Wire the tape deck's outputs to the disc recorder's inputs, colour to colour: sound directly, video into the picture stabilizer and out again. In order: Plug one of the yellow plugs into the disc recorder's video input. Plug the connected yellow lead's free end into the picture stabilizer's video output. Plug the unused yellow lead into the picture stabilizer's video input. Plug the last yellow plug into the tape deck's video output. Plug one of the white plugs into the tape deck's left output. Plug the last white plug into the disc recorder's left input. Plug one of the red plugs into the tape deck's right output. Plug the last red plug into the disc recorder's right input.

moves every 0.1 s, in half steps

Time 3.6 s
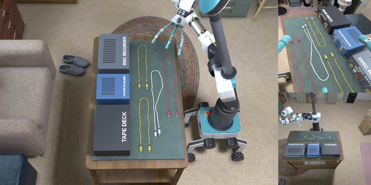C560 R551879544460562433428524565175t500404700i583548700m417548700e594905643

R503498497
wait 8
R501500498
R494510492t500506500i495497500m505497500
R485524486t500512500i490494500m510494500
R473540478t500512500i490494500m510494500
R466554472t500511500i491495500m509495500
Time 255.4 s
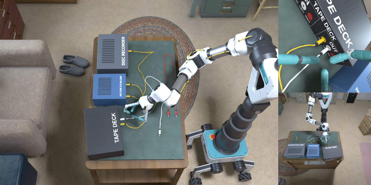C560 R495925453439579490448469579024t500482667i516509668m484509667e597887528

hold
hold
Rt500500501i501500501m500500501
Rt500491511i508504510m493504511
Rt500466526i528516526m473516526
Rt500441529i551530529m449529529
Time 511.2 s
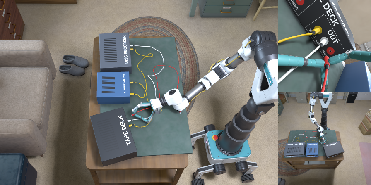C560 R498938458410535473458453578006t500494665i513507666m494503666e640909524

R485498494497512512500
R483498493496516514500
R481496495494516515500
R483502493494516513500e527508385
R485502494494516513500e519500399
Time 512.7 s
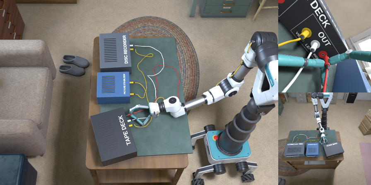C560 R492937458404523484474453585006t500494665i513507666m494503666e647912495

R522508504506486487500e490504591
R523496500506484485500e476496618
R525500499507484483500e469490620
R526500497506484485500
R521500498506486487500
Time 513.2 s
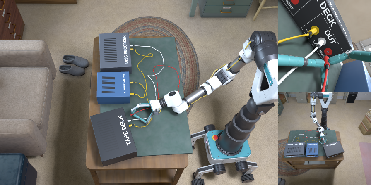C560 R497938458409533475461453579006t500494665i513507666m494503666e643912515

R515498498
hold
R504498499
hold
hold
hold
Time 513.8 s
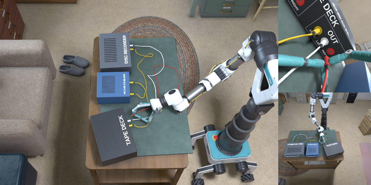C560 R498938458411536473458453578006t500494665i513507666m494503666e641910522

R502498499
R501498498
R497498497499504502500
R493498496499508504500
R491498495499510504500
R489498495499510504500
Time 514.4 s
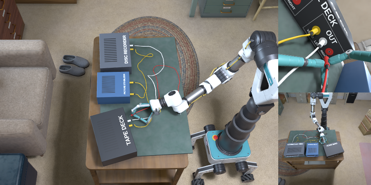C560 R497938458409535475461453579006t500494665i513507666m494503666e642911517

R488498497499510504500
R488498497498510506500
R489500495498510506500
R489498495498512506500
R489498495499510504500
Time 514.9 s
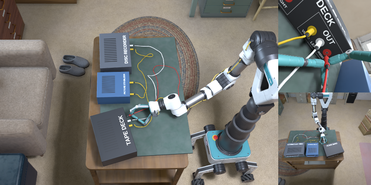C560 R493938458407531482469453583006t500494665i513507666m494503666e644912507

R493498496499508504500
R497498497
hold
R501498498500502500500
hold
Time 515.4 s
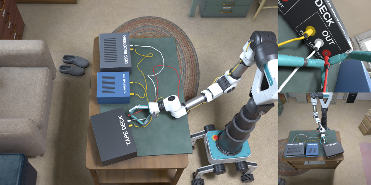C560 R493938458406530485471453584006t500494665i513507666m494503666e645912501

hold
R499496498
R495496496
R493496496
R493498496
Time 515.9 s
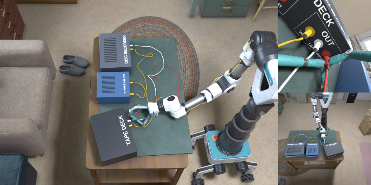C560 R492938457406530485472453584006t500494665i513507666m494503666e644912501

R495498496
R495498496
R493498496t500506497i491495495m509495495
R493498496t500507496i490494494m510495494
R495498496t500508496i489494494m511494494
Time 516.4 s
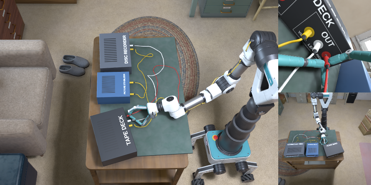C560 R490938457406530485472453584006t500494665i513507666m494503666e643911500

hold
hold
R497498497t500507497m510494494
R497500495t500505498i491495496m508495496
R497502495501500498500t500504498i492496496m507496496
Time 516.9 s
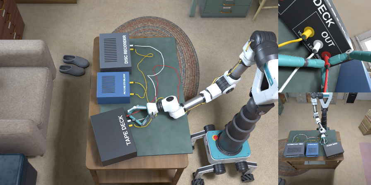C560 R490938457406530485472453584006t500494665i513508666m494503666e642911499

R497504495t500504499i493496497m506496497e488496507
R497506495501500496500t500503499i494496497m506497497
R497508495
Rt500503499m505497497
Ri495496498m505497498
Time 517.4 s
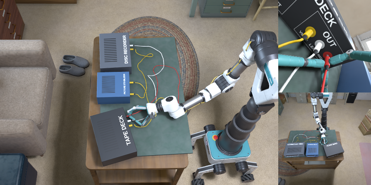C560 R490939457406532485471453583006t500494665i514508666m494503666e641911501

hold
Rm505498498
hold
Rt500502500i495496498
hold
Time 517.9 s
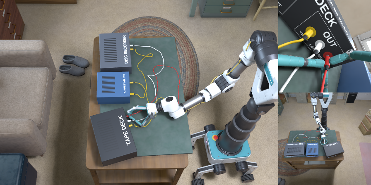C560 R490939457406532485470453583007t500494666i514508667m494504667e641911501

Ri495497498m504498498
R499504498
Rt500501500i496497499
R497504497m503498499
R495504495
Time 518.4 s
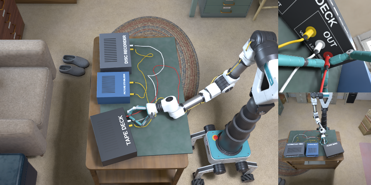C560 R490940457406532485470453583007t500494666i514509667m493504667e641911501

R493504494
R493504494
R495502496
hold
hold
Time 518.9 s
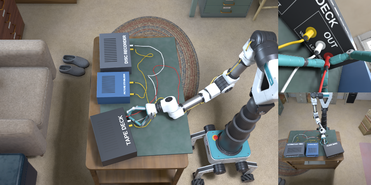C560 R489940456407532484470453583007t500494666i514509667m493503667e640911500

hold
Ri496497499
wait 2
R499502498502504501500
R501502498502506499500t500503498i494495497m506497496
R501504496501508498500t500506497i490493495m510495494
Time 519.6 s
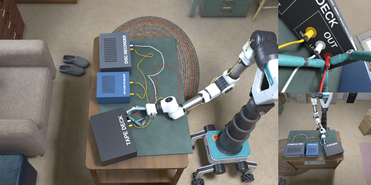C560 R489940456406532485471453583007t500494665i514509667m493503667e640911499

R499504496501508498500t500507496i488492494m511494493
hold
hold
Ri488492494
hold
hold
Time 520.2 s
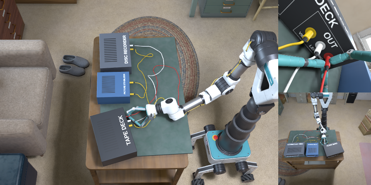C560 R489940456406532488473453584006t500495665i514509667m494503667e640910497

R493504496
R487504494
hold
hold
hold
hold
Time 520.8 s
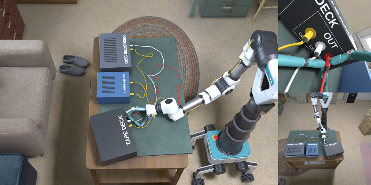C560 R489940456406532488473453584006t500495664i514510665m494502666e640910496

R488502492
R486502490
hold
hold
hold
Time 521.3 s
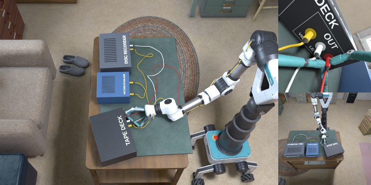C560 R487940455406532488473453584006t500495664i514510666m494502666e639910495

hold
R492504498
R490504499
R489502501
hold
hold
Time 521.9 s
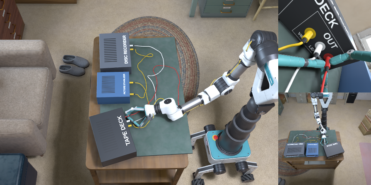C560 R487940456406532488473453584006t500495664i514509665m494502666e638910496

hold
R491500495
R491500494
hold
R491500494
